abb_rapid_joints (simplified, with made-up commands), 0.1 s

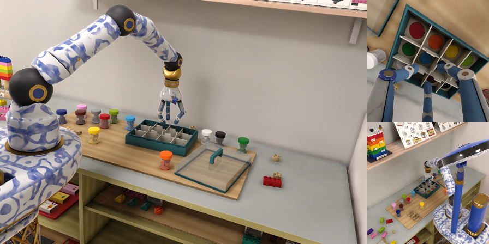R joints 27 51 10 75 -11 55 -108, 594 -203 116, 1 -1 -100, -6 100 -2, 43, tips 0 -29 147, 26 14 147, -26 14 147. Torso joints 576. Base. Camera -629 -697 625, 88 31 -36, 36 -93 10
MoveAbsJ [26.8,50.7,10.5,74.8,-10.7,54.6,-107.6], v10, fine, tool0;
g_MoveTo 42.5;
Set_thumb [0.0,-29.3,146.6];
Set_index [25.6,14.3,146.6];
Set_middle [-25.5,14.3,146.6];
Set_torso [576.4];
Set_base [0.0,0.0,0.0];

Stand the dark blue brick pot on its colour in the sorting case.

MoveAbsJ [22.5,47.2,10.7,81.6,-10.5,51.9,-102.0], v300, fine, tool0;
g_MoveTo 59.3;
Set_thumb [0.0,-37.8,146.5];
Set_index [32.7,18.8,146.1];
Set_middle [-32.7,18.8,146.0];
Set_base [0.2,0.0,0.0];
